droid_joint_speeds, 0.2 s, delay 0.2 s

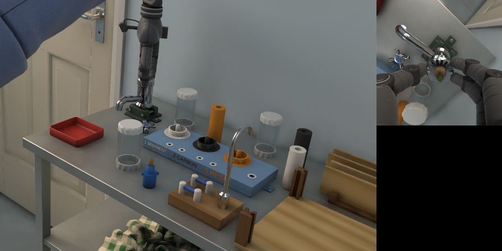R joints 119 7 -127 78 -63 35 125, 892 18 937, 0 1 -100, 82 57 0, 38, tips 0 -31 176, 15 29 177, -15 31 177. Torso joints 557. Camera -181 -831 1425, 77 49 -42, 58 -81 11

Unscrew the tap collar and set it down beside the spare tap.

[0.18, -0.14, -0.39, 0.07, 0.50, 0.24, -1.79, 0.84, 0.000, 0.000, 0.000, 0.000, 0.000, 0.000, 0.000, 0.000, 0.000, 0.004]
